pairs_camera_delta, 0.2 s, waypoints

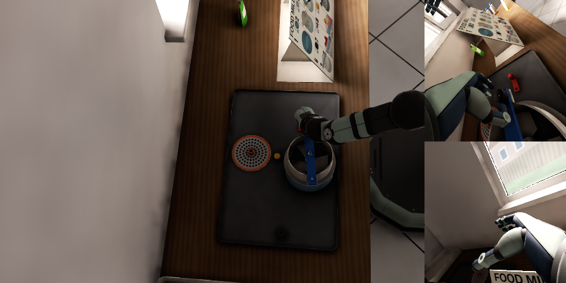R 228 -422 1614, -22 96 -19, -97 -19 13, 81, tips 13 -10 103, 18 89 104, 3 90 105, -11 90 102. L 289 -44 1683, 14 42 90, 31 84 -44, 25, tips 14 -13 90, 13 -65 91, 5 -36 62, -8 -34 55. Base. Camera 2463, -13 -41 -90

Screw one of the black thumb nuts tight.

R: position x=+0 y=+0 z=+0 rotation rx=-0.1 ry=+0.0 rz=+0.0 | L: position x=-1 y=+1 z=+0 rotation rx=-3.7 ry=-12.0 rz=-25.1 grip=+1 thumb thumb_x=+0 thumb_y=+0 thumb_z=+0 index index_x=+0 index_y=-1 index_z=+0 middle middle_x=+0 middle_y=+0 middle_z=+0 ring ring_x=+0 ring_y=+0 ring_z=+0 | base forward=+0 left=+0 turn_left=+0.0
